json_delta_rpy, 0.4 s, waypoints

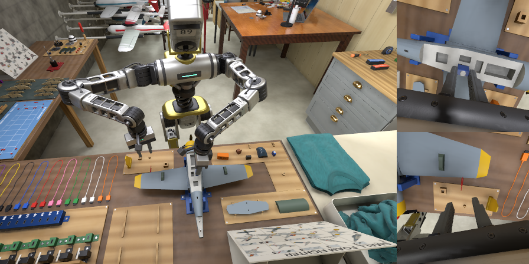R 359 -270 177, 0 0 -100, 18 -98 0, 36. L 481 -63 132, 6 -15 -99, -98 17 -9, 22. Base. Camera 923 -185 851, -66 19 -72, 27 96 0

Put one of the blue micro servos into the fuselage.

{"right": {"position": {"x": -0.1, "y": 0.3, "z": -0.1}}, "left": {"position": {"x": 1.1, "y": -3.2, "z": -1.7}, "rotation": {"roll": 7.5, "pitch": 3.1, "yaw": 0.2}, "grip": 0.00}, "base": {"forward": -0.2, "left": 0.0, "turn_left": 0.0}}
